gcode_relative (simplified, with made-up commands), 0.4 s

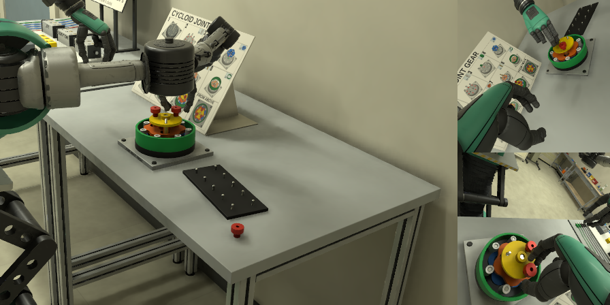R 523 -21 966, 1 1 -100, -68 73 0, 33, tips 15 23 125, 23 71 125, 6 70 125, -10 40 66, -21 39 60. L 432 262 1023, 0 0 -100, -74 67 0, 36, tips 15 -21 125, 24 -72 126, 6 -72 125, -10 -40 66, -21 -39 59. Base. Camera -217 -1182 1469, 56 71 -41, 80 -59 7

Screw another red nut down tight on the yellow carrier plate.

T1 G91 G1 X-0.2 Y1.6 Z0.0 A0.1 B0.1 C18.3 S32.9
T2 G91 G1 X0.0 Y0.0 Z0.0 A0.0 B0.0 C0.0 S36.4
